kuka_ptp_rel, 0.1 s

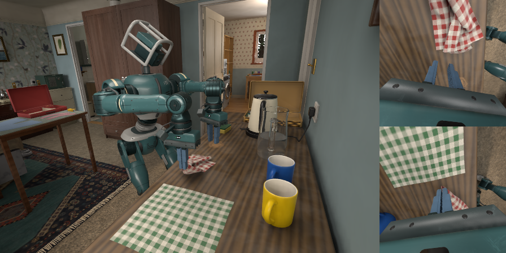R joints 96 25 -93 54 -86 92 -86, 614 -218 83, 2 0 -100, -91 -42 -1, 2. L joints 95 0 -86 52 92 -96 -40, 557 -12 97, 0 0 -100, -100 4 0, 25. Torso joints 321. Base. Camera 1073 -568 413, -73 61 -32, 65 76 -4

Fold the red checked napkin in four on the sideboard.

R: PTP_REL {A1 0.07, A2 0.07, A3 0.00, A4 0.27, A5 -0.02, A6 0.03, A7 0.19}
R: GRIP(2.4)
L: PTP_REL {A1 -0.94, A2 -2.43, A3 -0.39, A4 -4.50, A5 -0.88, A6 1.05, A7 1.58}
